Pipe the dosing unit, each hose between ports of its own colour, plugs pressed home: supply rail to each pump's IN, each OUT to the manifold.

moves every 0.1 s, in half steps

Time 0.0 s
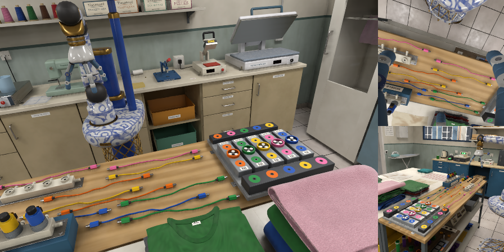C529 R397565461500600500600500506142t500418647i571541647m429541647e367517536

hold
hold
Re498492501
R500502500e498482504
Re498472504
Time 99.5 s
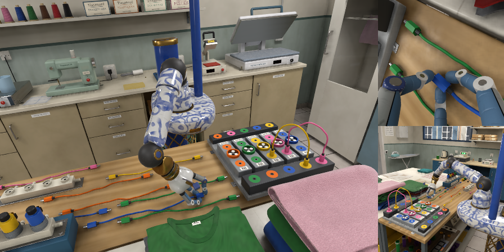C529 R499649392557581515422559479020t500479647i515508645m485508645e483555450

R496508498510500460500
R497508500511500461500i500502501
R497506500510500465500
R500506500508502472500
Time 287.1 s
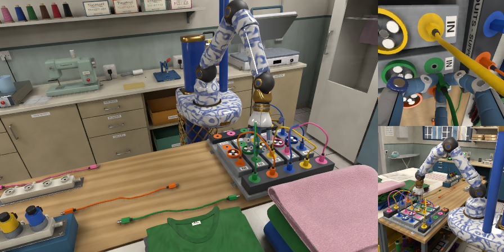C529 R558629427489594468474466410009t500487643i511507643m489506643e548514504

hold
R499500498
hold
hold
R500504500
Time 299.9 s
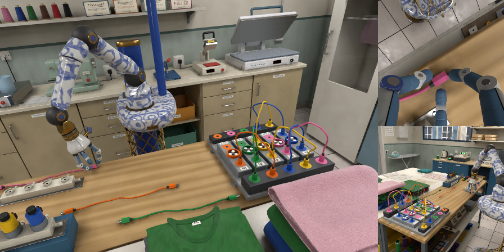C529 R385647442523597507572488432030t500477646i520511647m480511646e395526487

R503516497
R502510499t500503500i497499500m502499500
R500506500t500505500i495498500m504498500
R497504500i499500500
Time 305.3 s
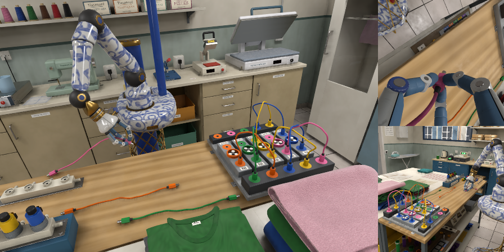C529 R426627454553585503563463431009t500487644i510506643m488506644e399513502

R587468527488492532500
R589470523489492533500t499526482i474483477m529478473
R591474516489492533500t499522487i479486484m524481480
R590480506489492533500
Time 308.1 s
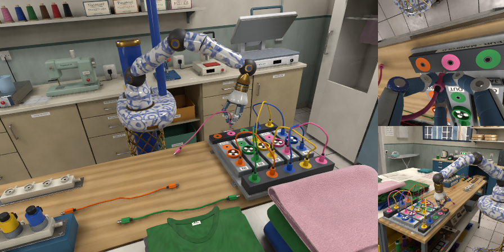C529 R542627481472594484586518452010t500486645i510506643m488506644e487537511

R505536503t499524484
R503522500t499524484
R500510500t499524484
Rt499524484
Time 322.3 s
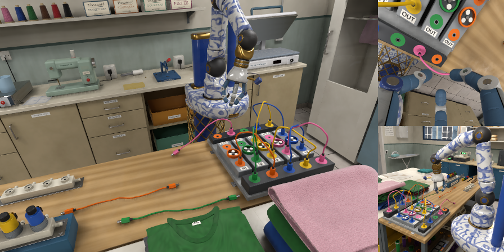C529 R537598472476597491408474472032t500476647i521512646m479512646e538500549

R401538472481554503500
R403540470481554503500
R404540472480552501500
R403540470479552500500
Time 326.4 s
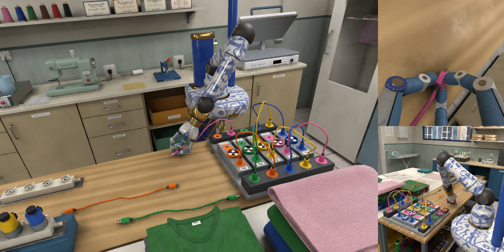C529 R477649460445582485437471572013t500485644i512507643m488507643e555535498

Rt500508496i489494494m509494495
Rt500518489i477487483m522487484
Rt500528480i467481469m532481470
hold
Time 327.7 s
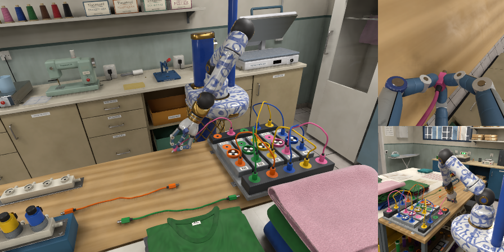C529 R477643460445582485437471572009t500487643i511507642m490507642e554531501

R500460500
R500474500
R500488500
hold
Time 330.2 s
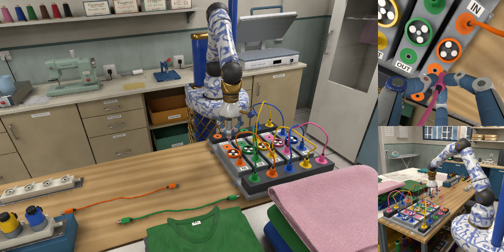C529 R536621445499600500406499465009t500487643i511507642m490507642e530515514

R579498508499442498500
R576498514500442500500
R577498515502440499500
R578500517502440499500
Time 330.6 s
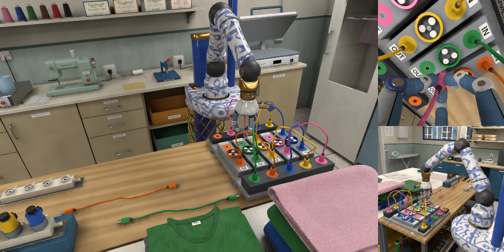C529 R552620447499600500429499429009t500487643i511507642m490507642e533515514

R577500518500442497500t501524484i468481468m530481472
R577500518500442497500
R577500518500442500500
R574502521503446503500
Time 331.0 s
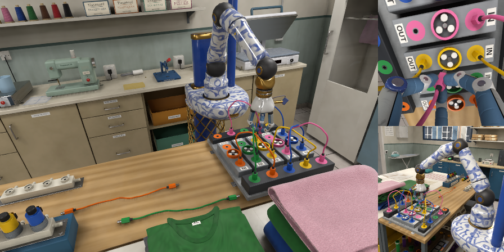C529 R568620451500600500465500406009t500487643i511507642m490507642e537516513

R570502526505450506500
R558504537512456514500
R545508546516460521500
R531516548518466524500
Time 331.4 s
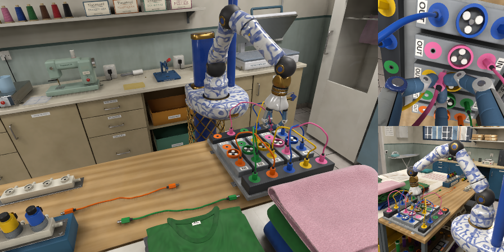C529 R580621459489599506498506400009t500487643i511507642m490507642e544518511

R521520543520472523500
R512528529514482517500e524526476
R506534513507492508500
R501530504t500527481i468481470m532481470
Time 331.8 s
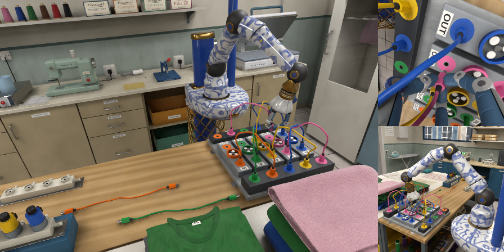C529 R583627465476596513511516402009t500487643i511507642m490507642e550523506

R498520501
R498508501500500500500
R500502500
hold
hold
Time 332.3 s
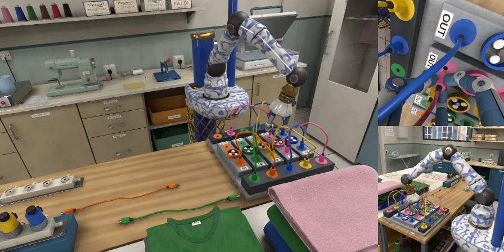C529 R583630465476596513511516402009t500487643i511507643m490507642e551524505

R498502501
R498506501499500498500
R498510501
R498514501499500498500
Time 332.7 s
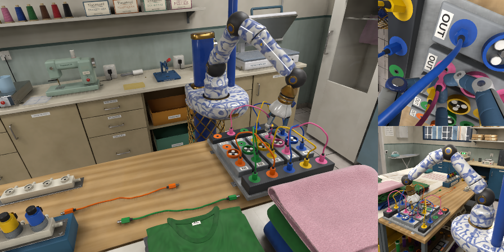C529 R583631466477596513511515402009t500487643i511507643m490507642e551524505

R498514501
R500512500
R500508500
R500506500
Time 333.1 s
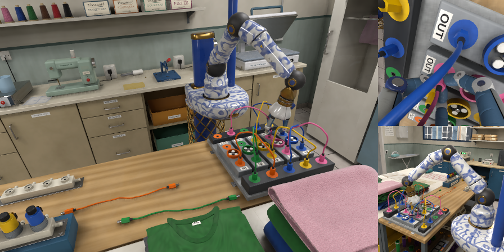C529 R583633466477597512511515402009t500487643i511507643m490507642e551525505

hold
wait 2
R498506501
R498508501
R500514500
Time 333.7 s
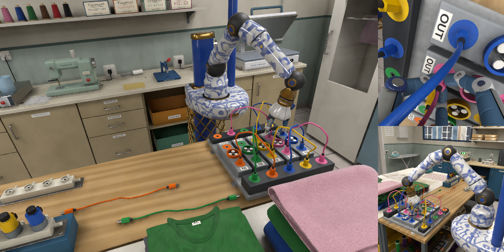C529 R583634466477597512511515402009t500487643i511507642m490507642e551525504

R500518500
R498520501
R498526501
R498530501502500499500
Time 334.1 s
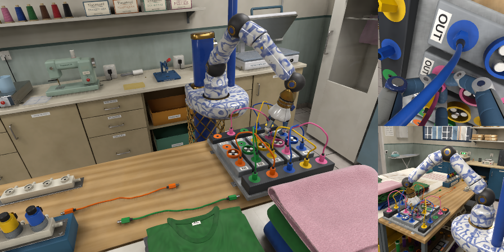C529 R583636466477597512511515402009t500487642i511507642m490507642e552527504

R498528501
R498528501
R498530501
R498530501
Ri469482472m532482473
hold
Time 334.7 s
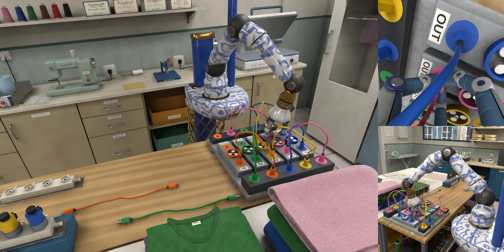C529 R583637465478597512511514402009t500486643i510505641m489505641e552527503

hold
R497524503
R497520503
R498512501
R498506501
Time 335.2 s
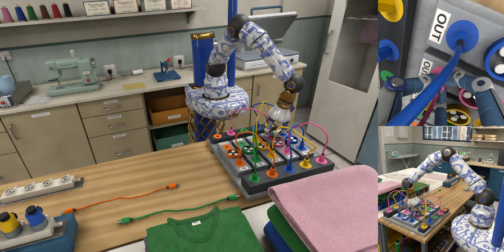C529 R583636465478597512511515402009t500486643i510506642m490506641e551527503

R498502501
R498498501
Ri468482470m532481471
hold
hold
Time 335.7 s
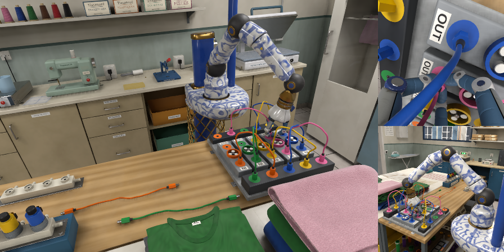C529 R583636465478597512511515402009t500486643i510506642m490506642e551527504

R498500501500506500500
R498500501500512500500
R498500501501520502500
R498500501501528502500
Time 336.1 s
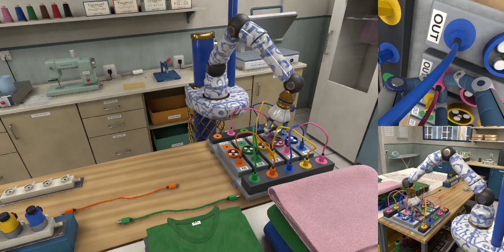C529 R583636465479597514503515401009t500486643i511506642m490507642e551527504

R498500501501526502500
R498500501500518500500
hold
R498500501500504500500
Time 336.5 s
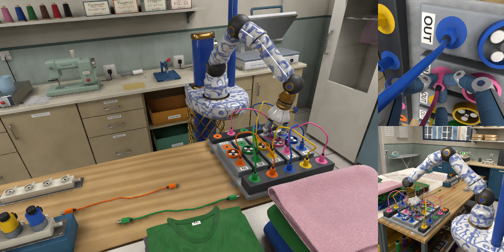C529 R583636465481597517490515402009t500486643i511506642m490507642e551527503

hold
hold
Rt500515492i481490487m518489488
Rt500501500i499500500m501500500
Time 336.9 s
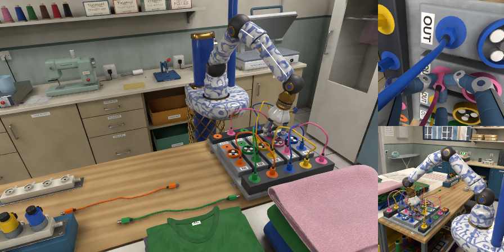C529 R583636465481597517490515402010t500486643i511506643m490507642e551527503

Rt500499500i501500500m499500500
Rt500499499i501501500m499500500
Rt500498499i501501499m499500499
Rt500498500i502501500m499501500
Rt500498500i502501500m498501500
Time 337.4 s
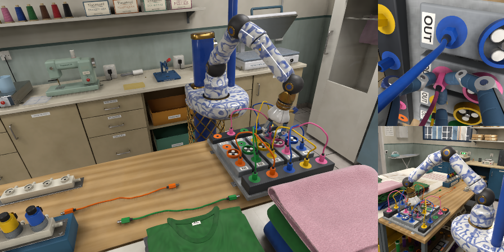C529 R583636466481597517489515402017t500482643i514508643m487509642e551527503

Rt500499500
R502494499i502501501m498501501
R503486497t500496502i505503502m495502502
R506472495t500494503i506504503m494503503
R509458489497500497500t500494503i505503503m494503503
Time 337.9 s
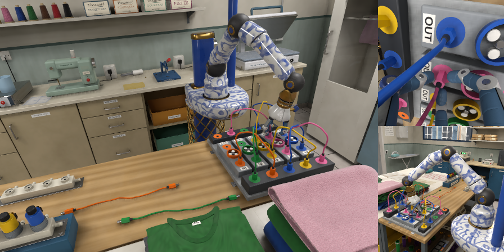C529 R583633465481597517489515402026t500479645i518510645m483510644e551526504

R513450478493500492500i504502502m495502502
R515448466487500485500t500498501e476478518
R516448460483500480500i502501500m498501501e470474521
R514444458480500477500t500499500i501501500e470470526
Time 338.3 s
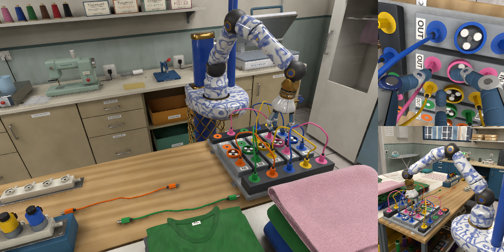C529 R587623459491599509491508401034t500475647i522512646m478512646e547521508

R512432468484500482500e475468529
R507416481490500488500e481470533
R503406492495500494500e486472533
R500402497e491478529
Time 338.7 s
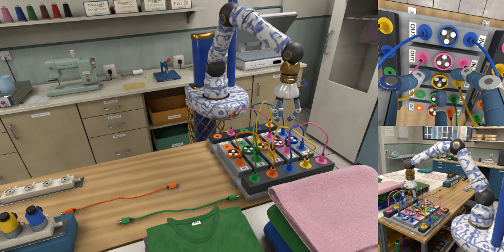C529 R589606454500600500491500400036t500474647i522513646m478513647e543515514

R502416499
R502438499
R500464500
hold
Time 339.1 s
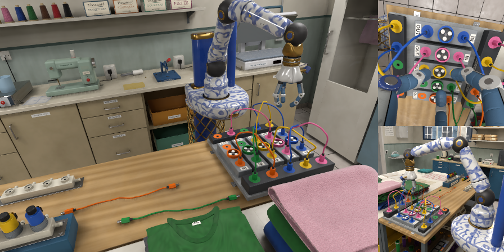C529 R589592454500600500491500400036t500474647i522513646m478513647e542513518

hold
hold
hold
B500498500
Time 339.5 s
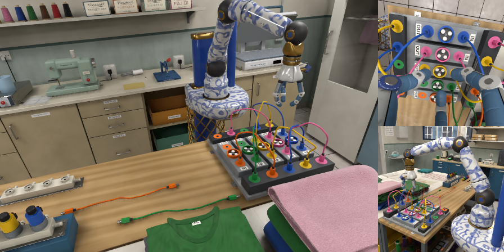C529 R589592454500600500491500400036t500474647i522513646m478513647e542513518

B501492500
B502482500
B503472501
B504463501
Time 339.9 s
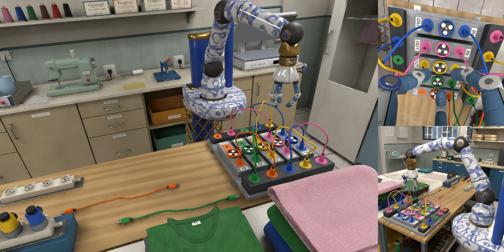C529 R583592451500600500491500400036t500474647i522513646m478513647e536513515

B504455501
B505448500
B506443501
B506439501
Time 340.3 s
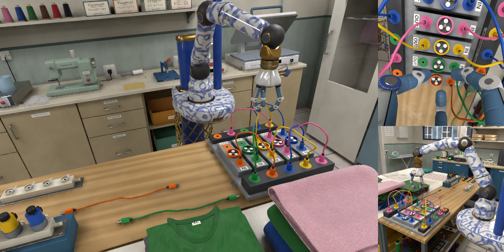C529 R563592444500600500491500400036t500474647i522513646m478513647e517513508

B506437501
B506435501
B507436501
B506437501
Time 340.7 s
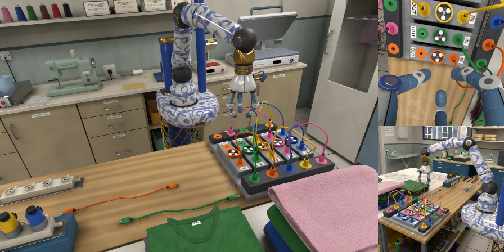C529 R539592434500600500492500400036t500474647i522513646m478513647e492513498

B506442501
B505447501
B505454500
B504461500
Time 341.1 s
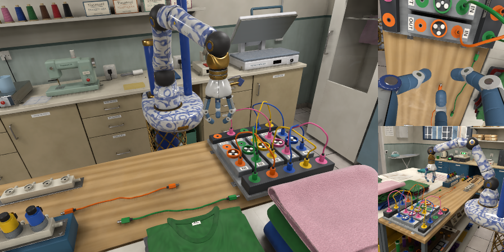C529 R518592426500600500492500400036t500474647i522513646m478513647e471513490

B503469500
B502478501
B501488500
hold
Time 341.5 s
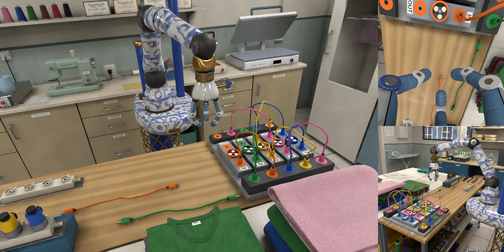C529 R509592422500600500492500400036t500474647i522513646m478513647e462513486

hold
hold
hold
hold
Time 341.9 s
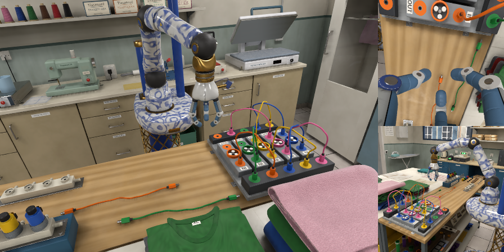C529 R509592422500600500492500400036t500474647i522513646m478513647e462513486

hold
R509500486500494497500t500503500i498499500m502499500
R518500469500488497500t500504499i496498499m505497498
R532500443500478494500t500512495i485491493m516491492
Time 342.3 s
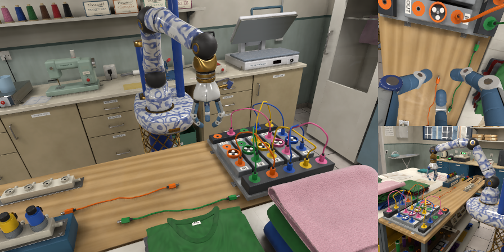C529 R511592419501600501496501400032t500477646i521512646m479512646e463515483

R547500422499470490500t500502499i497499499m503498499
R555502407499464487500t500507497i491495496m509495496
R558506408499462487500t500494503i507504504m492504504
R548520421498464489500
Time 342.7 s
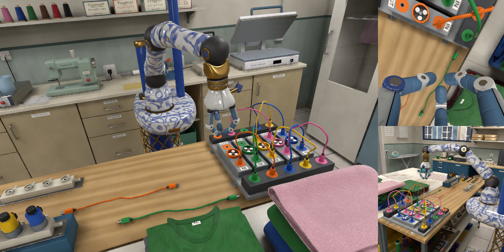C529 R521592402508600503520501402015t500483644i513508643m488507643e471531468

R537540439495464488500
R521568463495466488500
R508594482495466488500
R500606494495468488500
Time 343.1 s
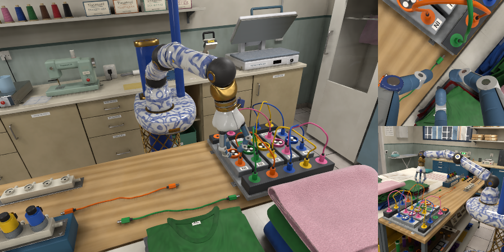C529 R527606393515599504543497410030t500477647i520511647m480511646e474545460

R500608500494468487500
R498606501495472488500
R498602501496476490500e470534481
R498590501496482493500e479538479
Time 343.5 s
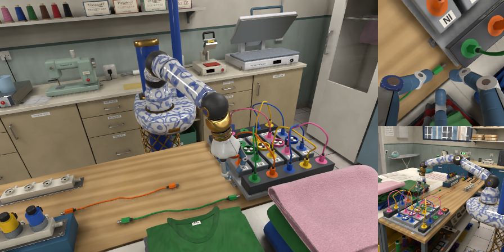C529 R527628393522597505561490421030t500477647i520511647m480511646e468550456

R498576501496490495500
R498554501499496498500
R500534500
R500516500
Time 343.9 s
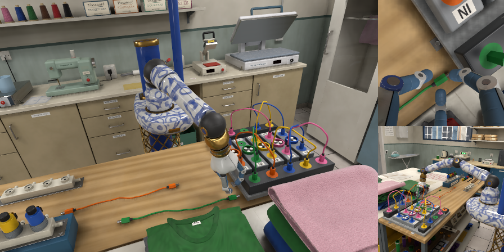C529 R527640393524597505564488424030t500477647i520511647m480511646e467556453

hold
hold
hold
R500504494
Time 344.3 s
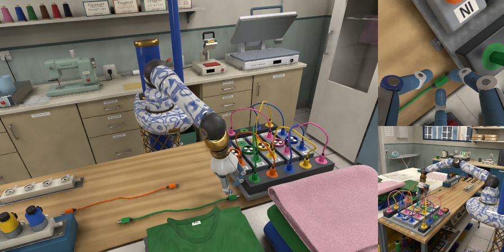C529 R527641393524597505564488424030t500477647i520511647m480511646e467556453

R501512489
R503522482500498500500
R502528477
R501528480
